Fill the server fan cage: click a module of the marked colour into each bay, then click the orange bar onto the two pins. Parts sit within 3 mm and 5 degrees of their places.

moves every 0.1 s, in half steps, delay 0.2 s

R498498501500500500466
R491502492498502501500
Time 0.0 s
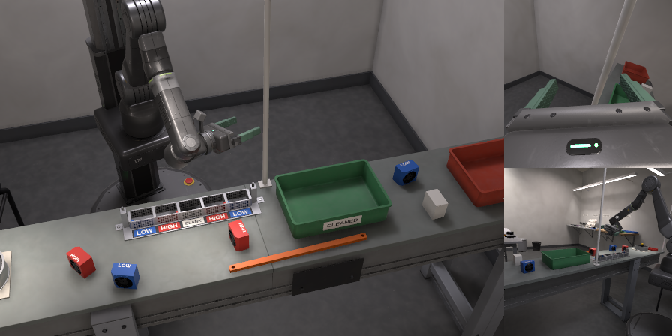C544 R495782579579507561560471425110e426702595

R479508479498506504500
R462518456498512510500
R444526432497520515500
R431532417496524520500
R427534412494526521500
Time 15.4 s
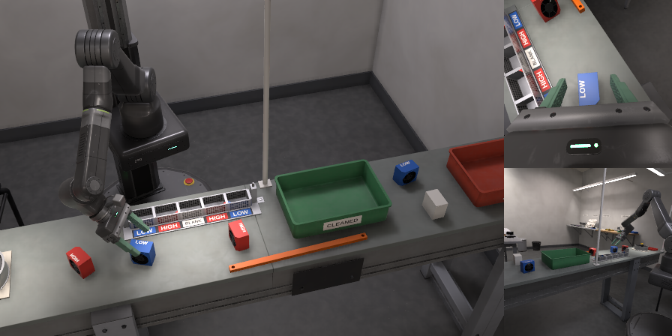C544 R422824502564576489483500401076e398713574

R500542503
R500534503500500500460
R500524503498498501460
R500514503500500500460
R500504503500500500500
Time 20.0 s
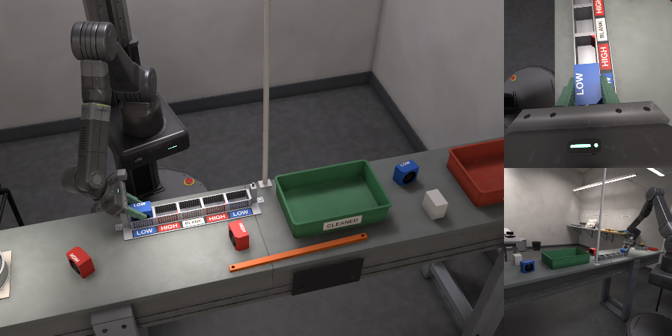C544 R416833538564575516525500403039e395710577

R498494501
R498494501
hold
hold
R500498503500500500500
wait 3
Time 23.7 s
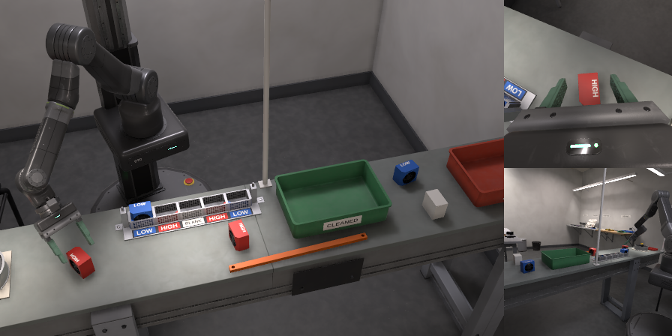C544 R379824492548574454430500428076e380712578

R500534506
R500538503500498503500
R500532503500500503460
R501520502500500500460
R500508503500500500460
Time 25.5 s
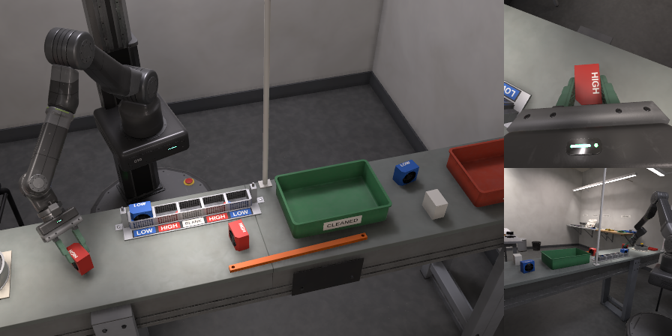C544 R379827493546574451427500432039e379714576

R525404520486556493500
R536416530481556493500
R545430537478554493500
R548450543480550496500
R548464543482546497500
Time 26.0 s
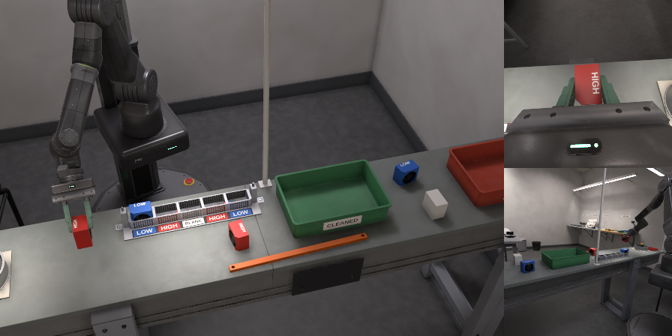C544 R386803497518564425403500477039e392696600

R540480537487536500500e522486544
R528492529496526501500e505492527
R521496521503520500500
R523496520504516499500
R523496520502516499500
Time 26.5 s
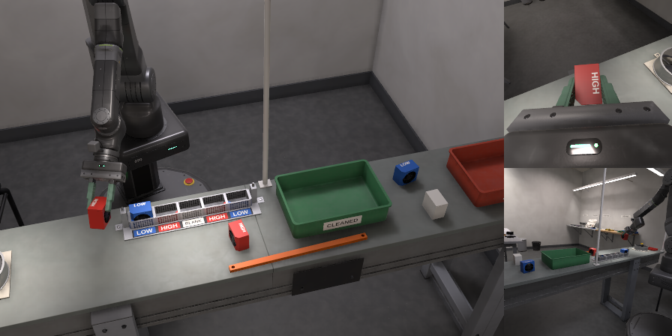C544 R396796507490555417401500512039e401690615

R533498532506528498500
R551502551515544495500
R566504567518552493500
R571508571518554490500
R571514571515556490500
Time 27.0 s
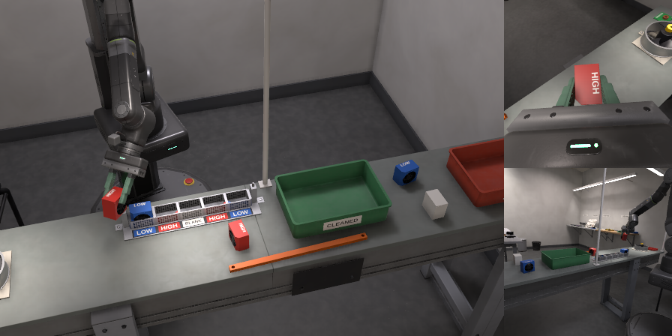C544 R406796517469562428408500539039e405689619

R571524571513558491500
R567538569509560492500
R561554561506560492500
R546570547503556495500
R529580533502552496500
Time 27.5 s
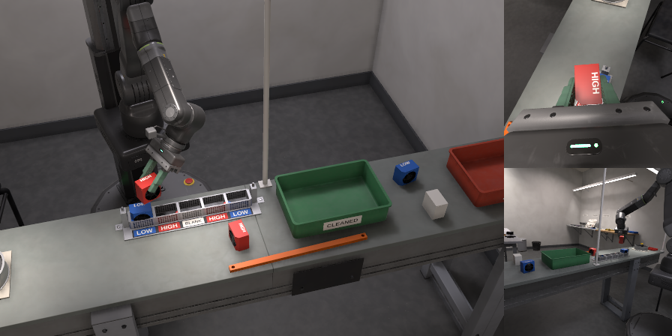C544 R424803535445573459441500581039e417692614

R514572520500542497500
R505552509500526497500
R500528503500512497500
R498510501
hold
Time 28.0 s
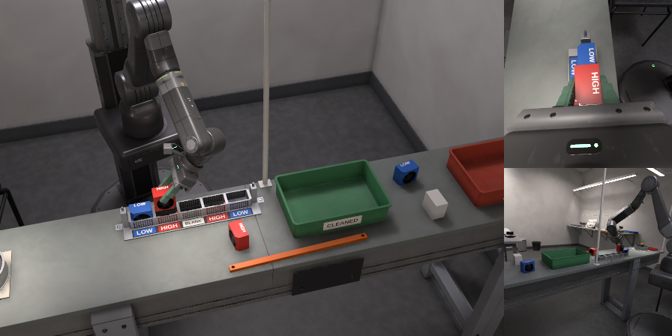C544 R430820542436575483474500597039e429702596

hold
R499504498
R500512497498498501500
R502520499
R501524502
R498526501
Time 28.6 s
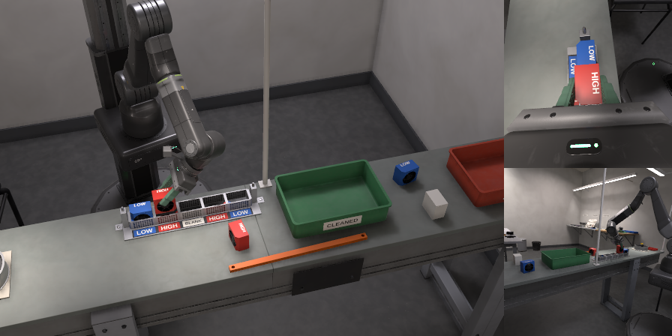C544 R430823541436575483474500597039e430704594

R498526501
R498528501
R498532501
R498534501
R498540501
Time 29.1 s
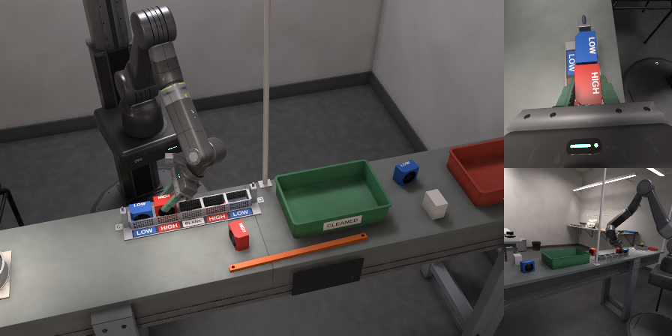C544 R431829541436574482474501597039e433707590

R498530501
R498522501
R498512501
R498500501
R498498501
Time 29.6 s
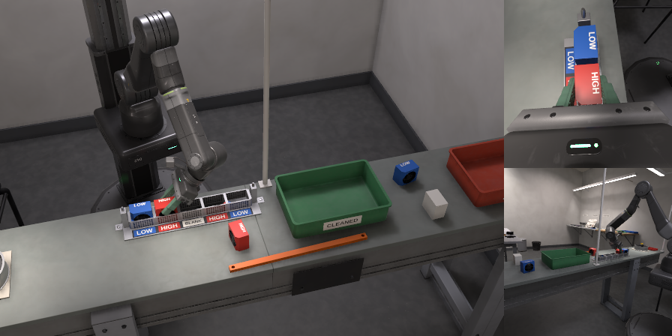C544 R431832541435574482474500597039e434709588

hold
hold
R498498501500500497513
hold
hold
hold
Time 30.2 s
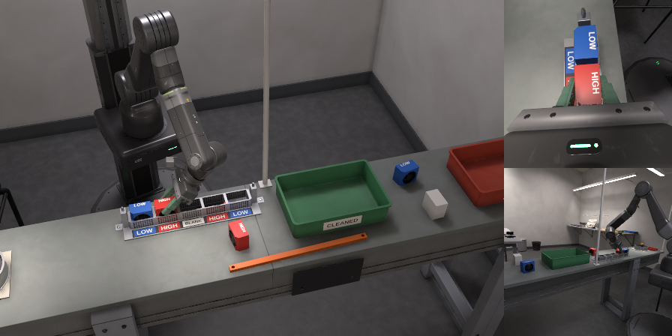C544 R430832541435574482474500597039e434709588

hold
hold
R501490502500498500500
R503474500500494500500
R510458494498482501524
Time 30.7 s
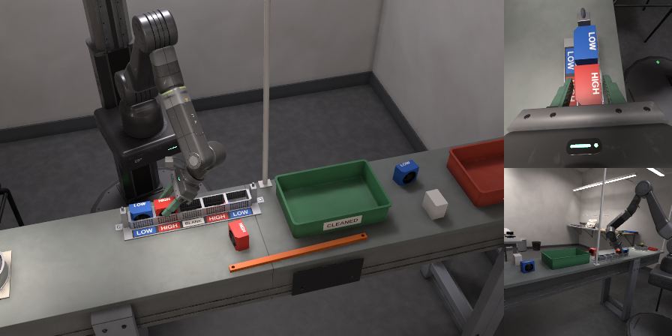C544 R430832541436575482474500597052e433708589

R525448483498464501500
R544450475500450503500
R558458469500444503500
R566472467498442501500
R571480466498442501500
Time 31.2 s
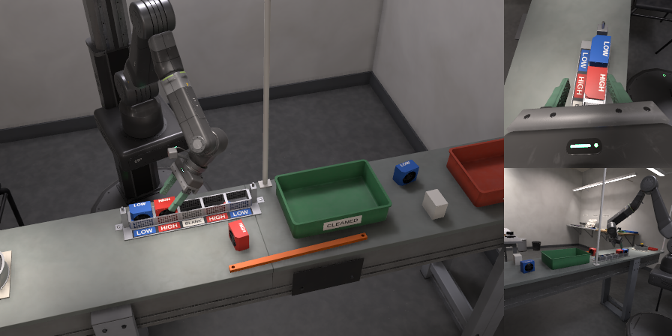C544 R436821538442574467451500587076e432702598

R574488466498442501500
R575492465497442500500
R576496466497442500500
R575498467497442500500
R575500467499442498500
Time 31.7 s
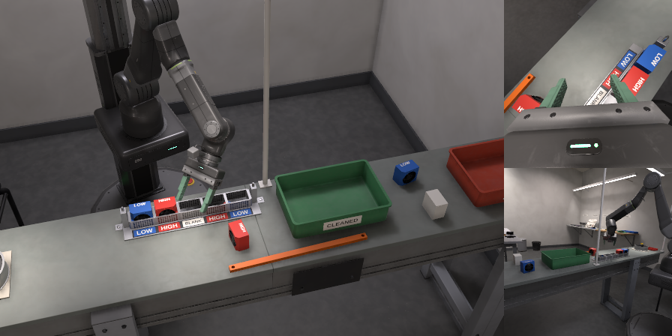C544 R455817528466573441413500550076e433700604

R576502469499442498500
R575506470497442500500
R573512472494442500500
R566516475493446498500
R552522481495454497500
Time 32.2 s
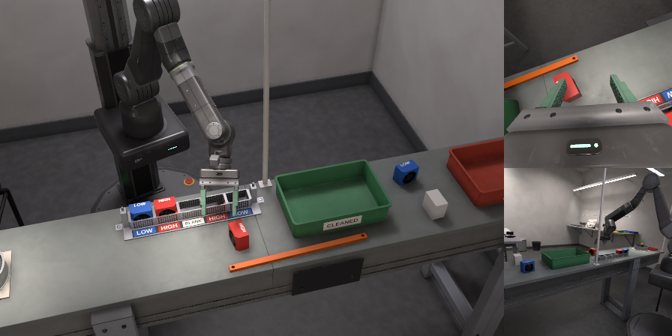C544 R476817519501572430400499498076e434701602

R533524490496468498500
R515520495499482498500
R504512499
hold
hold
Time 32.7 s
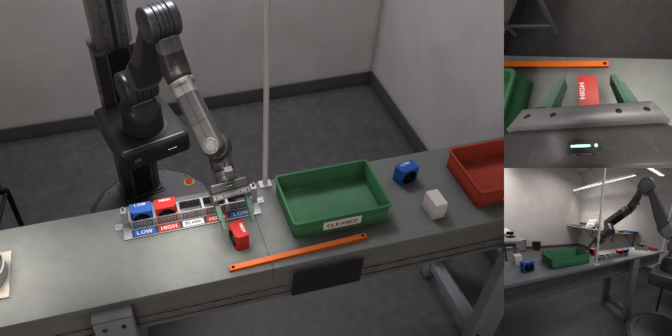C544 R489823515527569433407499462076e436705595

hold
hold
hold
R496500501
hold
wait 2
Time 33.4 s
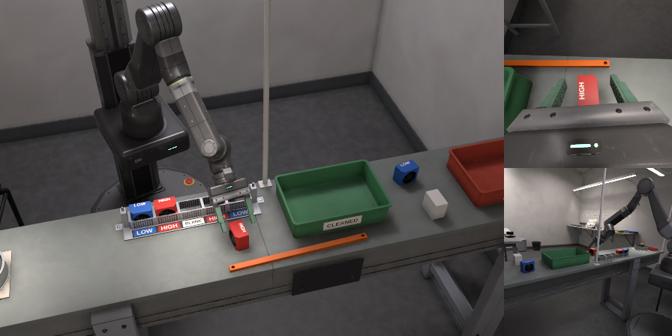C544 R488824515527569433407500462076e436706594

R501518504503498500500
R502536506504498502500
R503542503505500503500
R501534504504500502460
R498524504503500500460
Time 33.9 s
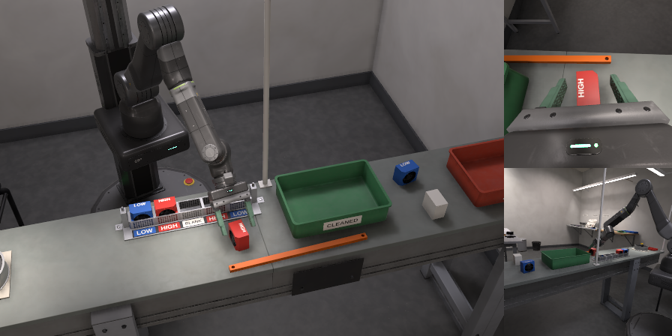C544 R489829515527571435408500461076e437708592

R500512503503500500460
R498504501
R498500501500500500460
R498500501500500500460
hold
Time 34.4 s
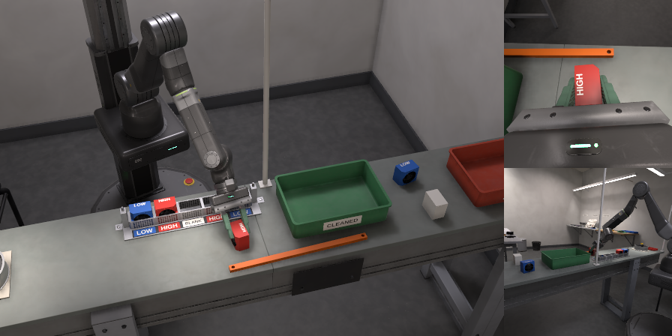C544 R489834515527573437408500461040e439711589

hold
hold
R498482501497498500500
R498464504493492498500
R496448511486474493500
R494446521484458490500
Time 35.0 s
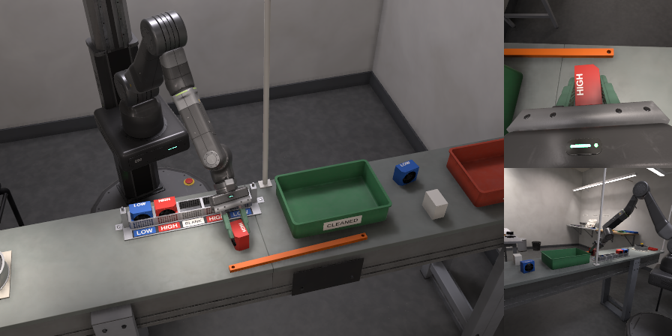C544 R489833515527572436408500461039e439710589

R489452533487448490500
R484462543492444494500
R478474551499442498500
R472482556503442503500
R470488557504444507500
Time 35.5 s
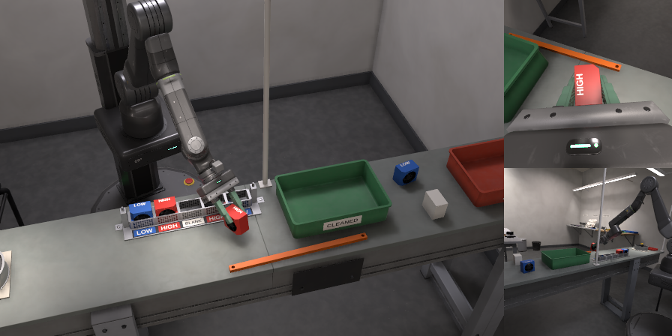C544 R487820522555563445429500429039e429702596

R470494560505444509500
R469496559503442510500
R466496558502442509500
R466500558501444507500
R467504557499444508500
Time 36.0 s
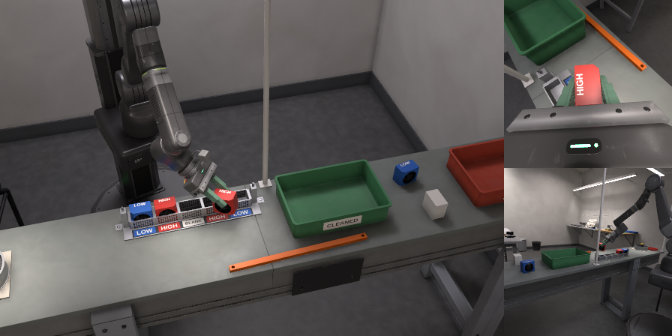C544 R479818537571568482475500403039e422699598

R471508549500452506500
R477512538498462504500
R489514520500476503500
R497510508
R500506503
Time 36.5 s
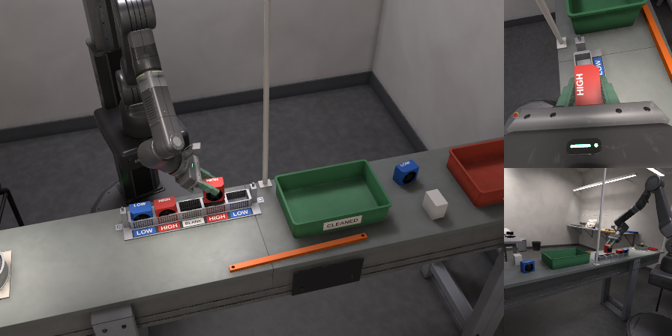C544 R470819551568572514521500402039e420700596

hold
hold
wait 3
R501498502
hold
hold
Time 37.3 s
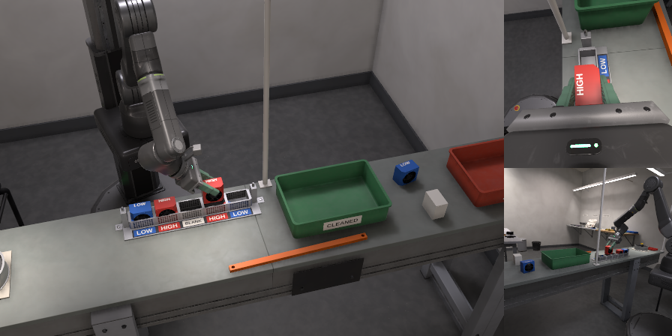C544 R470821552566573517525501403039e421701595

hold
R498504501
R498512501497498500500
R500520500
R500524500
R498526501
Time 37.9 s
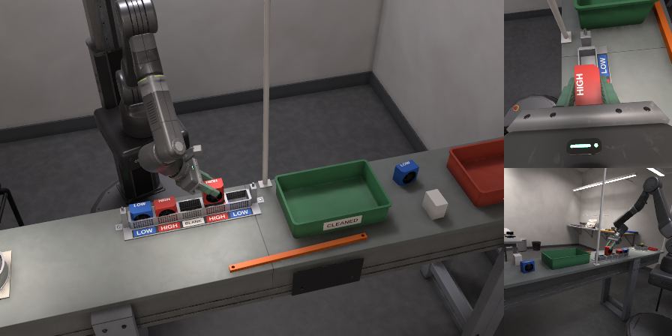C544 R470823552566573517525500403039e421702594

R500526503
R498528501
R498532501
R498534501
R498542501
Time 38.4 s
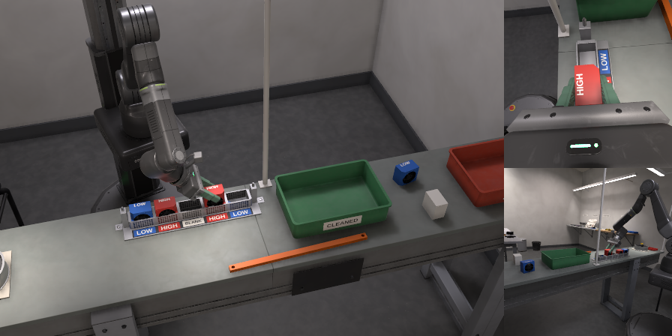C544 R471829552567573517526499403039e423705588

R498532501501500504500
R498520501
R498508501
R498496501
R498494501
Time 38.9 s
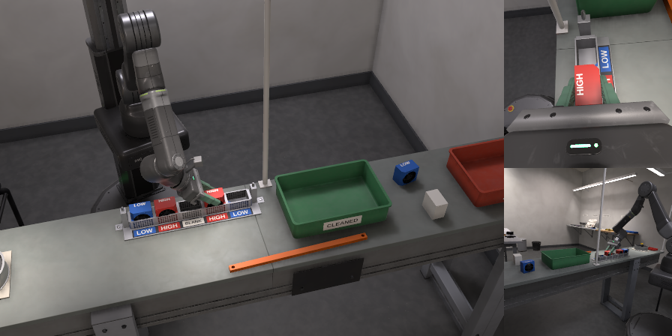C544 R471832552567572518526500403039e424707585

hold
R498494501
hold
R498498501500500500500
hold
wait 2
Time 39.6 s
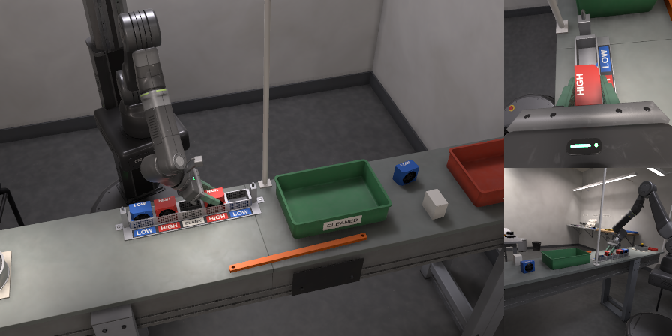C544 R471832552567572518526500403039e424707586

R500498503500500500513
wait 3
R498498501
R498484501
R500466503500504500524
R510448518499510498500
